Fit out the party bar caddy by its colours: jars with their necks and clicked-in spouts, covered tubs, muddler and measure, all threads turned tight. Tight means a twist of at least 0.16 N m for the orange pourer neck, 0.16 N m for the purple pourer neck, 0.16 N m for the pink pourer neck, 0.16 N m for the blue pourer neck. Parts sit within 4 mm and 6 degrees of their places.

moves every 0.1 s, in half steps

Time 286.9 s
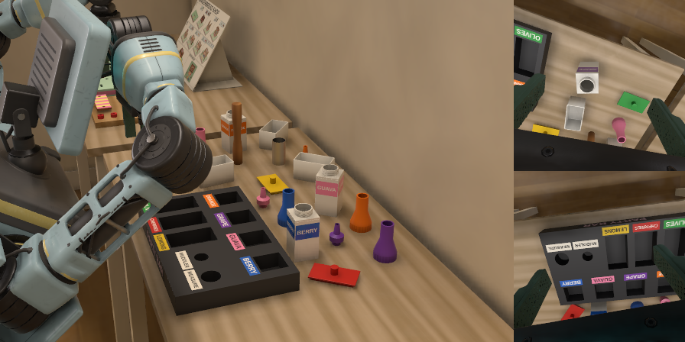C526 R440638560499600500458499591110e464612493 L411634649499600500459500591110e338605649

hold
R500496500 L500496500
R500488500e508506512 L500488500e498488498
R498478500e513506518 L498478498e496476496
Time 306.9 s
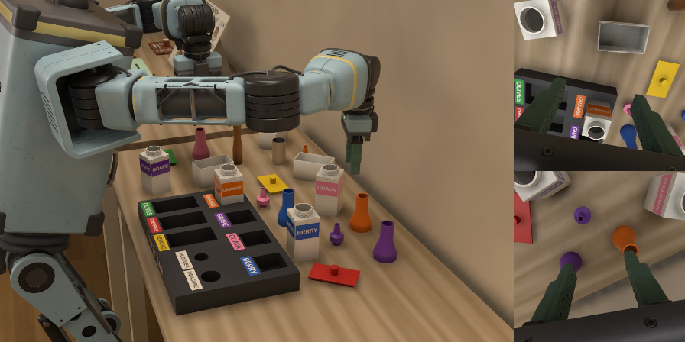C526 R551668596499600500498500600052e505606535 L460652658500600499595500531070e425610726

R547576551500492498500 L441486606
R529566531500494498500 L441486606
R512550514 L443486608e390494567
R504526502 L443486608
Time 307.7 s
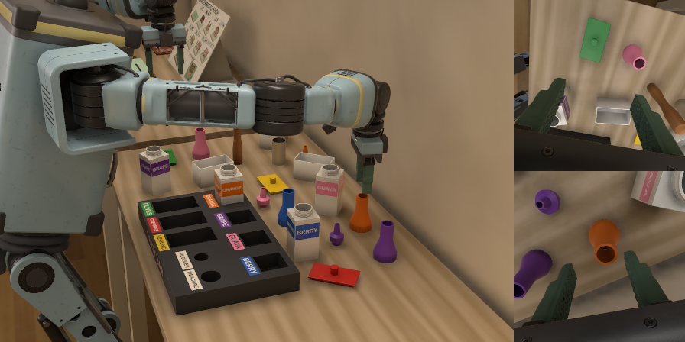C526 R558683604500600500493500600052e507613548 L434646705500600499595500530070e376610751

L441484606
L441484608
L443486606
L445486602
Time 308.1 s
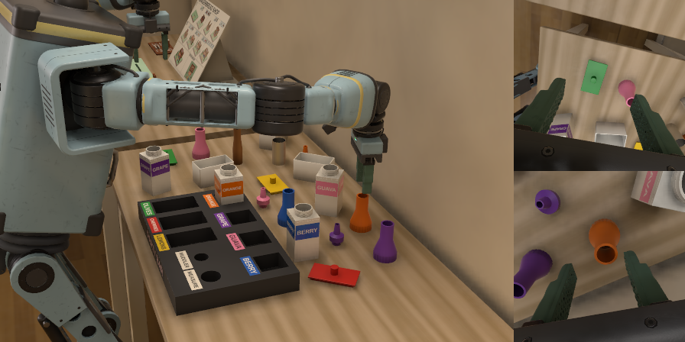C526 R558683604500600500493500600052e507613548 L422642728500600499595500531070e352610751

L449488593
L460490571
L473494547
L487496524
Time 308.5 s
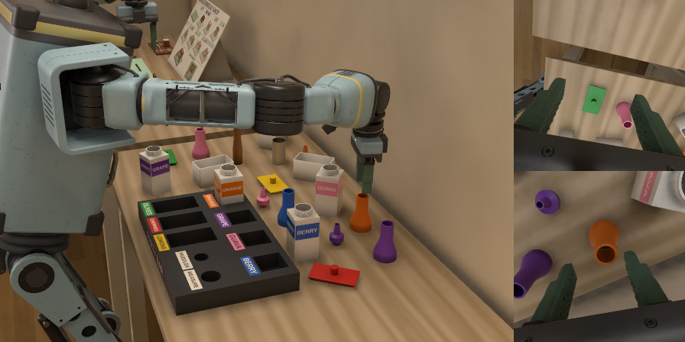C526 R558683604500600500493500600052e507613548 L413640744500600500595500530070e340609748

hold
hold
hold
hold
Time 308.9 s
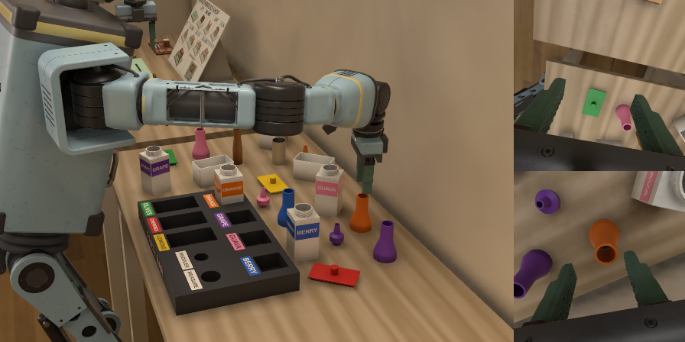C526 R558683603500600500493500600052e507613548 L412640745500600500595500531070e339609748

R500516506
R502536512502500500500
R502556510
R502562506
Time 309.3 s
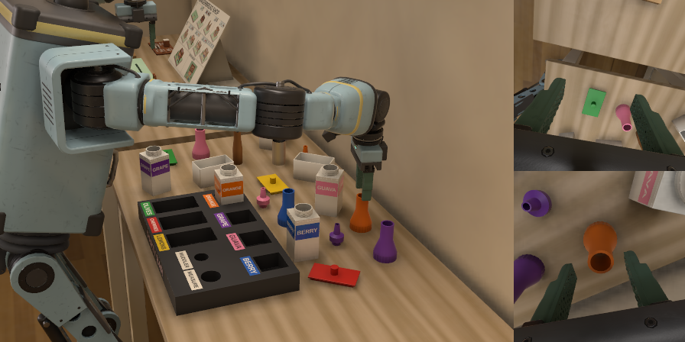C526 R558690605500600500493500600052e507617550 L412640745500600500595500531070e339609748

R500554504
R500536502
R500518500500500500500 L500500500
hold
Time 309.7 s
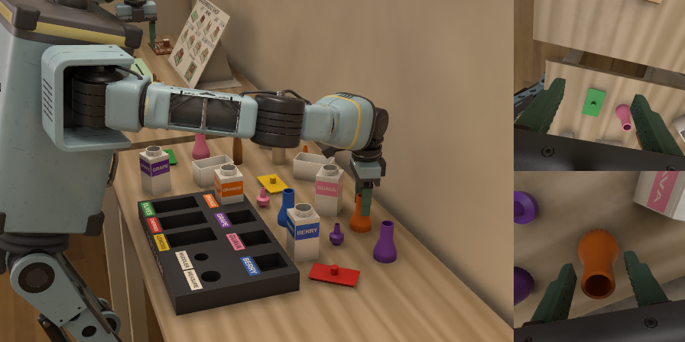C526 R558699606500600500493500600052e507621553 L412640745500600500595500531070e339609748

hold
R500500500500500500471
hold
hold
hold
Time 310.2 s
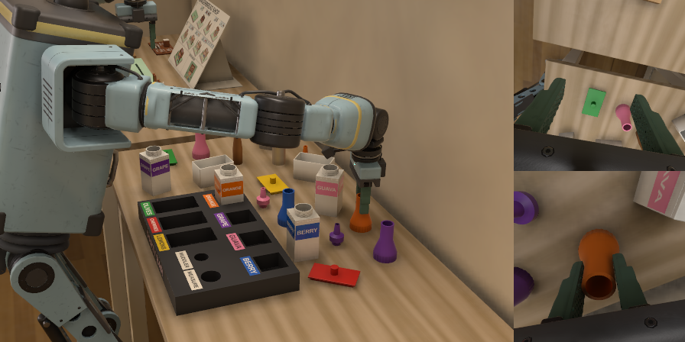C526 R558699606500600500493500600030e507621553 L412640745500600500595500531070e339609748

hold
hold
R500498500500500500495
hold
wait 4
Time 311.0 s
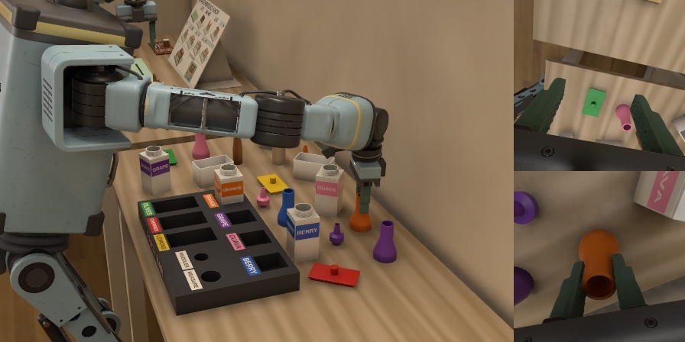C526 R558699606500600500493500600028e507621553 L412640745500600500595500531070e339609748

R498480498e502482496
R494458494
R477434479500496500500
R453426459500492500500
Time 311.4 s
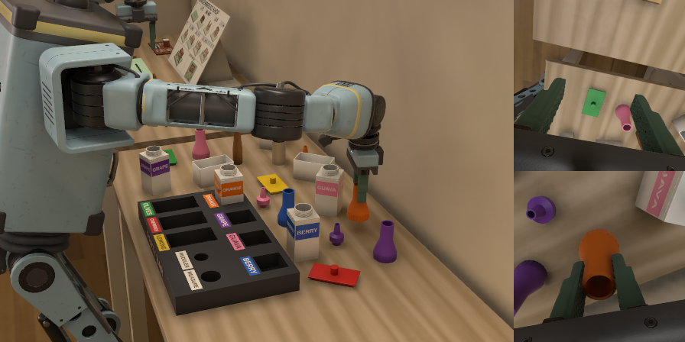C526 R555688602500600500491500600028e507616547 L413640745500600500595500531070e339609748

R431424454500488500500
R411436460500484502500
R398446487500482502500
R390452513498484502500
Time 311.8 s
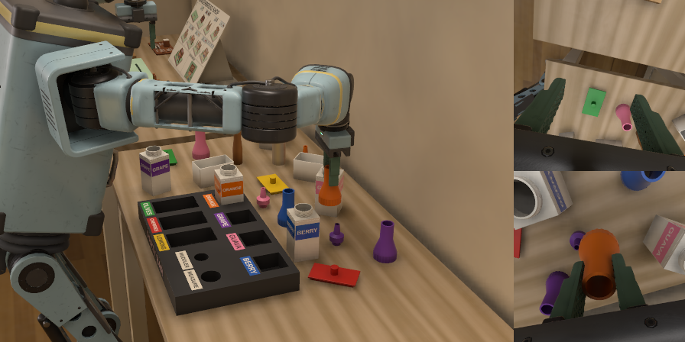C526 R535675597501600501479499598028e502608529 L412640744500600500595500531070e339609748

R387458533498484502500e496478490
R389464545500484502500e500476504
R391468549500484500500e507478522
R391468553500482500500e511480538
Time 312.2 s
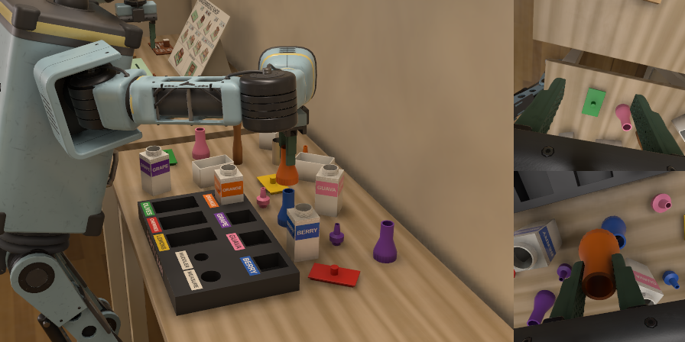C526 R511667606501600500468500595028e502603529 L412640745500600500595500531070e339609748

R391472553498482502500e513482548
R394468555500484502500e512474558
R393474553500484500500e512476566
R401484549500486500500
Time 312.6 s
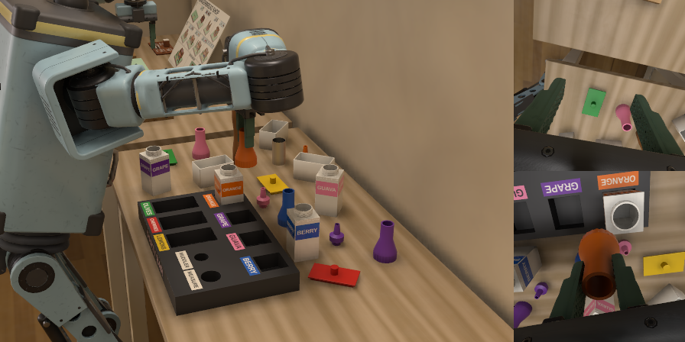C526 R488661617501600500456501590028e505598541 L412640745500600500595500531070e339609748

R431500536500490502500
R461516519500494502500
R482516507
R496506502
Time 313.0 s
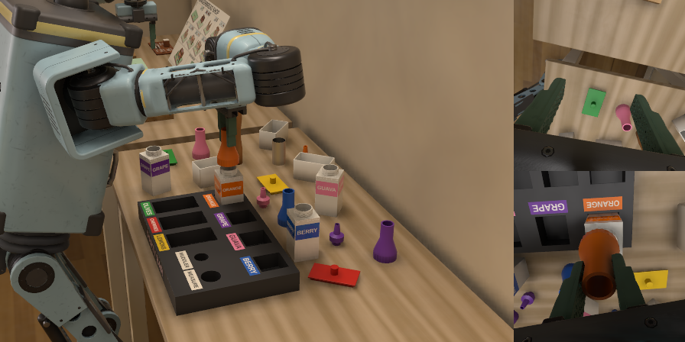C526 R480663621500600500453500588028e506599550 L413640745500600500595500531070e340609748

hold
hold
hold
R500500504502500500500
R500500510
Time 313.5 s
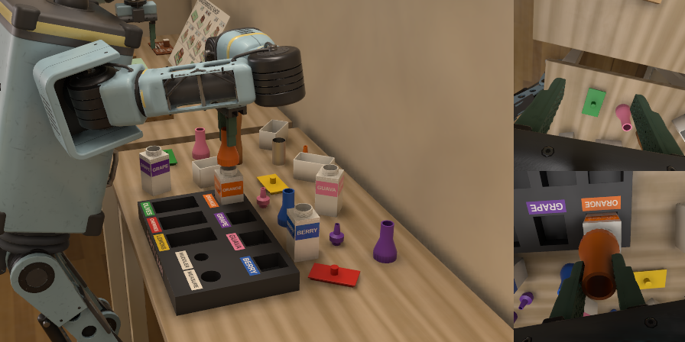C526 R480663622500600500453500588028e506599550 L413640745500600500595500531070e339609748

R500500512502500502500
R500504506
R500510502
R500512500
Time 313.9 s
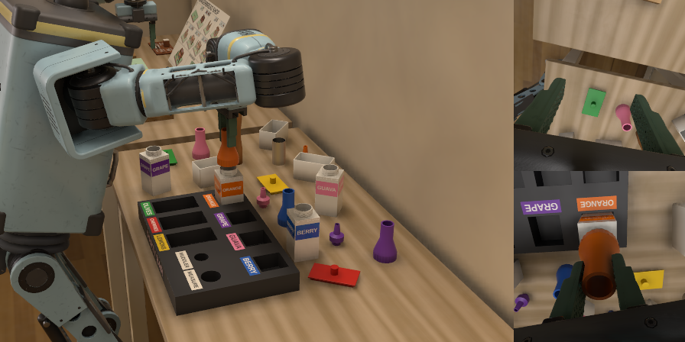C526 R480664623499600501453499588028e506600551 L412640745500600500595500531070e339609748

R500510500
R500510500
R500510500
R500510500
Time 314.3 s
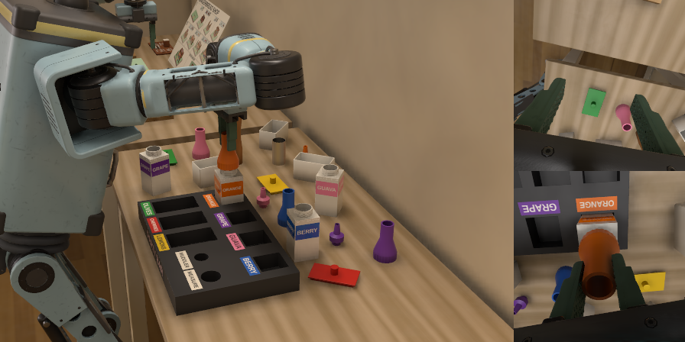C526 R480666623499600501453499588028e507601551 L412640745500600500595500531070e339609748

R500510500
R500510500
R500508500
hold
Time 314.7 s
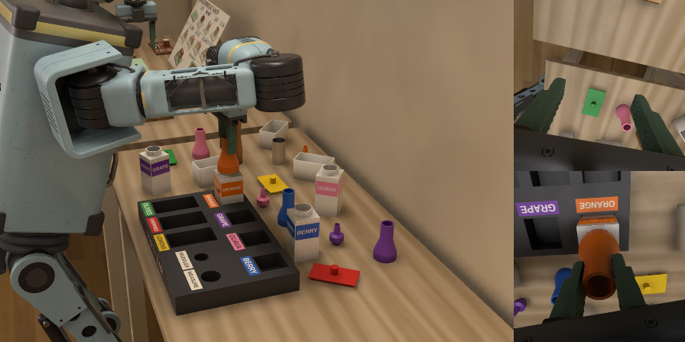C526 R480668623499600501453499588028e507602551 L412640745500600500595500531070e339609748

hold
R500500500500544500500e500494500
R500502500500588500500
R500502500500604500500
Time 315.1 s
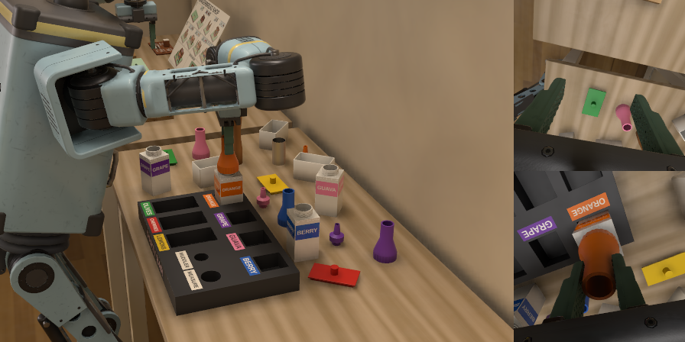C526 R480668623499600501493499600028e507601551 L412640745500600500595500531070e340609748

R502502500500604500500e500496500
R502502500502606500500
R500502500502606500500
R500502502500606500500e500496500
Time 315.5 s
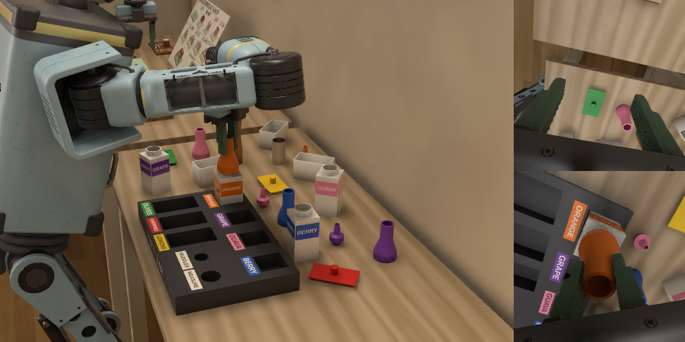C526 R480668623499600501566500575028e507601551 L412640745500600500595500531070e340609748

R502502502500606502500
R502502502502604502500
R500502502502604500500e500496498
R500502502502606500500
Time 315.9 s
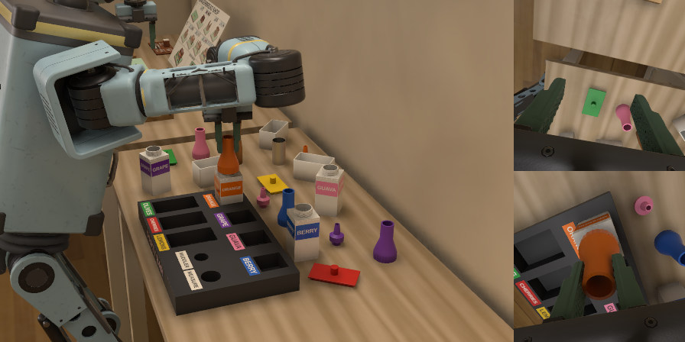C526 R480668623499600500600501506028e507600552 L412640745500600500595500531070e339609748

R500502502502606500500
R502502502502606500500e500498498
R502502502502606500500
R502502502502606500500
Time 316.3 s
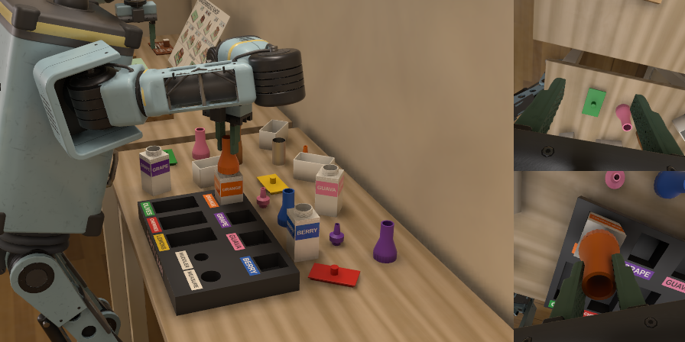C526 R480669623499600501574501433028e507600552 L412640745500600500595500531070e340609748

R500502502502606500500e498494502
R500502500500606500500
R500502500502606500500
R502502500502604500500
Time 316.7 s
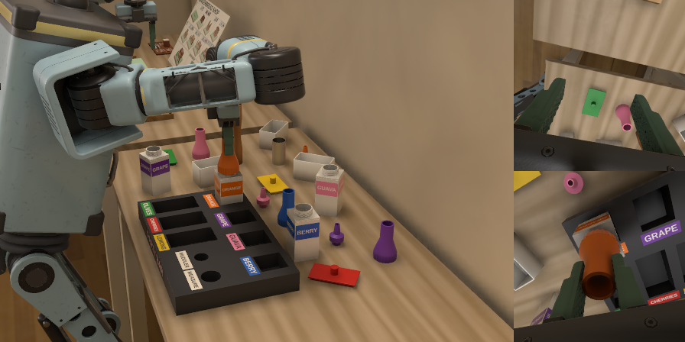C526 R480669623499600501504501400028e506599552 L412640745500600500595500531070e339609748

R502502502502606500500e500496500
R502502502502606500500
R502502502502598500510
R502502502502562500509
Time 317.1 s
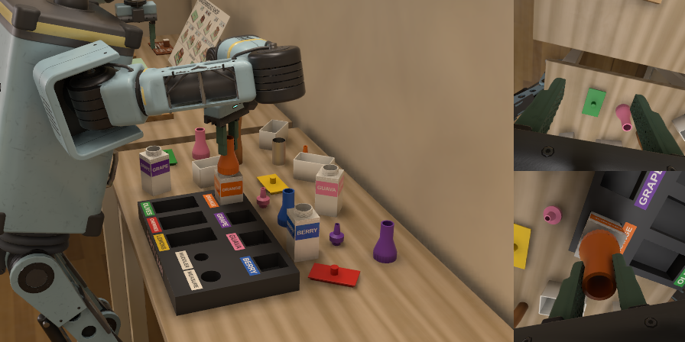C526 R480669623499600500441500419029e507599552 L412640745500600500595500531070e340609748

hold
R500500500502504500500
R498500500500492500500e500494498
R498500500500454500500e500494498
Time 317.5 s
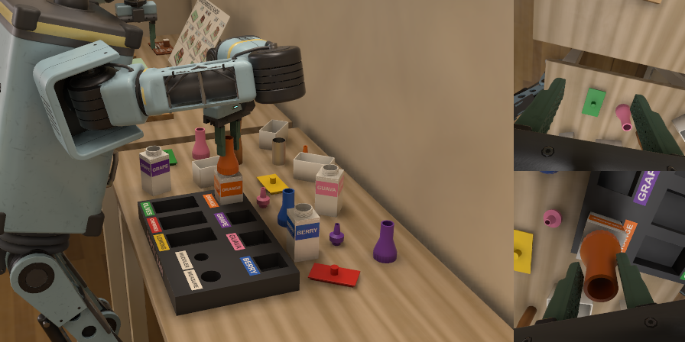C526 R480669623499600501438500421037e506599552 L412640745500600500595500531070e340609748

R500500500500412500500
R500502500500392500500
R500500500500390498500e500502500
R500500500500390498500
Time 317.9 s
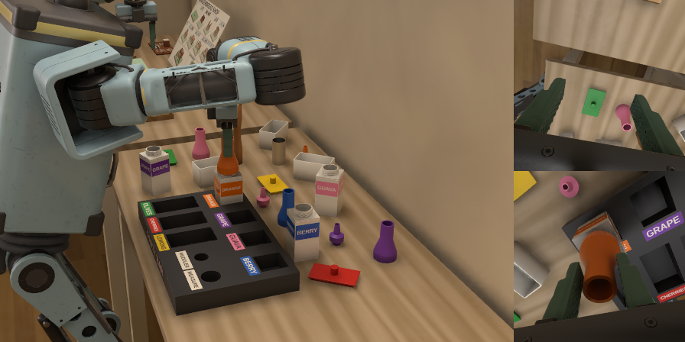C526 R480669623499600501512501401037e507599552 L413640745500600500595500531070e339609748

R500500500500390500500
R500500500500388500500e500500500
R502500500500390498500
R500500500500390498500
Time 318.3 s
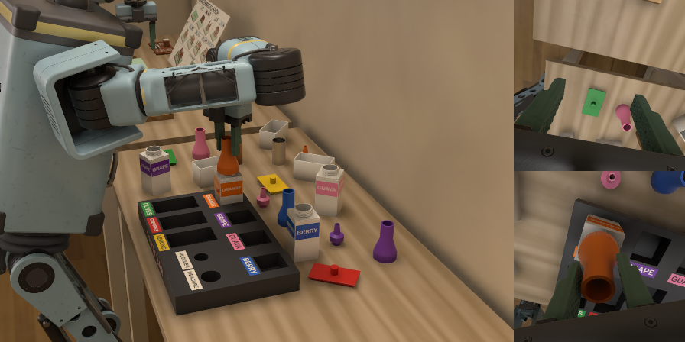C526 R480669623500600501582501442037e507599552 L413640745500600500595500531070e339609748

R500500500500388500500
R500500500500390500500e500500498
R500500500500390500500
R500500500500390500500
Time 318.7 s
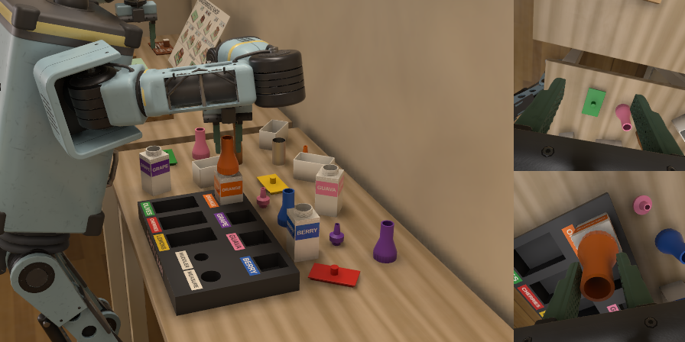C526 R480669623499600501598501522037e507600552 L412640745500600500595500531070e339609748

R500502500500390500500e500502500
R500500500500390498500
R500498500500388498500
R500500500500388500500
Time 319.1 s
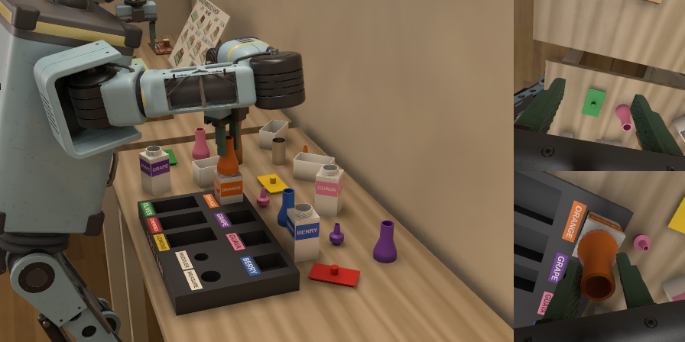C526 R480669623499600501549499587037e507601552 L412640745500600500595500531070e339609748

R500500500500390500500e500500498
R500500500500390500500
R500500500500388500500
R500502500500390500500e500502500
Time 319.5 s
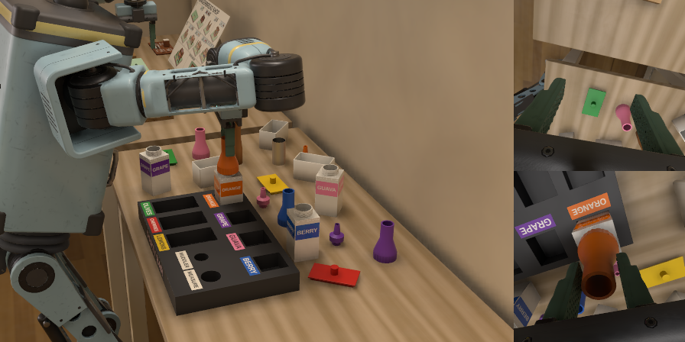C526 R480669623499600501469498595037e507602551 L412640745500600500595500531070e339609748

R500500500500398498500
R500498500500434498500
hold
hold
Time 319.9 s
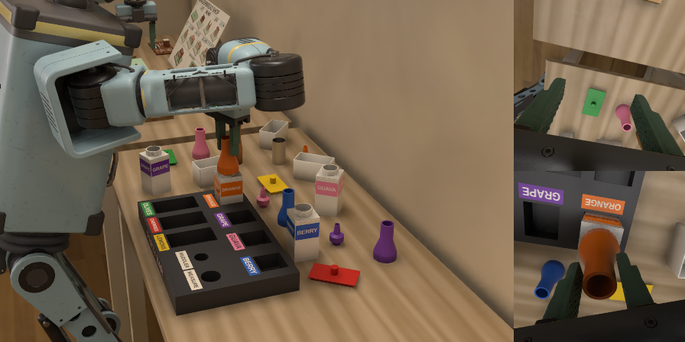C526 R480669623499600501435499576037e507602551 L412640745500600500595500531070e339609748

R500502500500500500488
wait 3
R500500500500500500494
hold
hold
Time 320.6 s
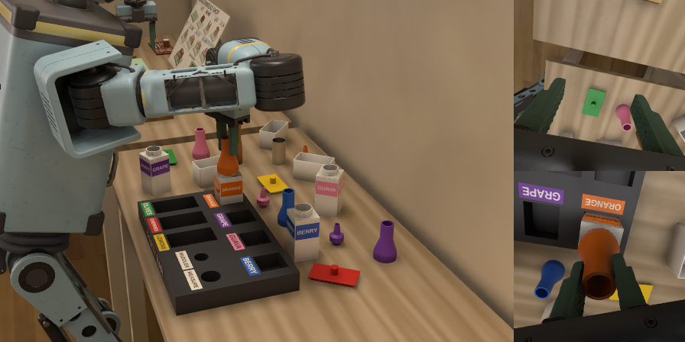C526 R480669623500600501434499575028e507602551 L412640745500600500595500531070e339609748

R500500500500544502500
R500500500500586502500e500496500
R500500500500600502500
R500500500502600502500
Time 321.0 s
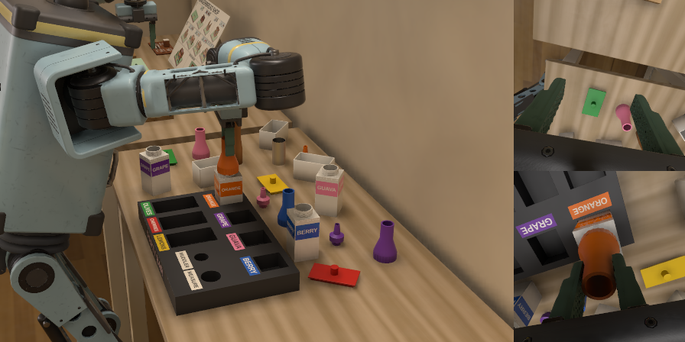C526 R480669623499600500479499598028e507601552 L413640745500600500595500531070e339609748

R500500500502602500500e500498498
R500500502502602502500
R500500502502602502500
R500500502502602500500e500496498
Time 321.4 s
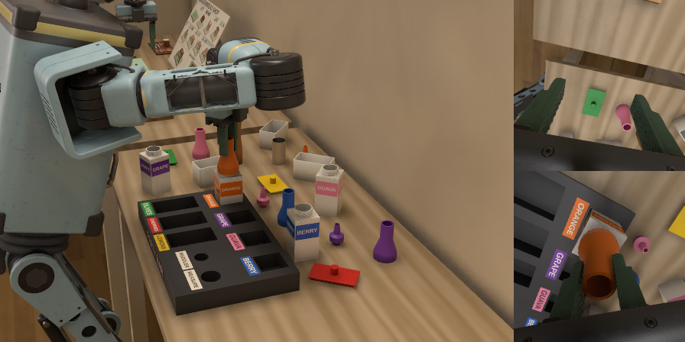C526 R480669623499600500561500580028e507602552 L412640745500600500595500531070e340609748

R500500504502602500500
R500500504502602500500
R500500502502602500500e500496494
R500500502504600500500
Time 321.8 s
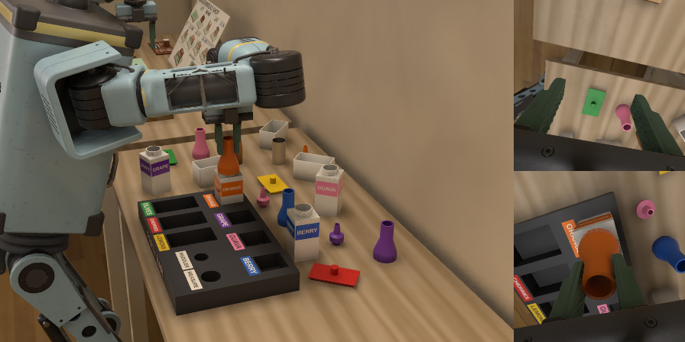C526 R480669623499600500599501515028e507601552 L412640745500600500595500531070e340609748

R500500502504600500500
R500502502502602500500e500496498
R502500502502602500500
R502500502502602500500
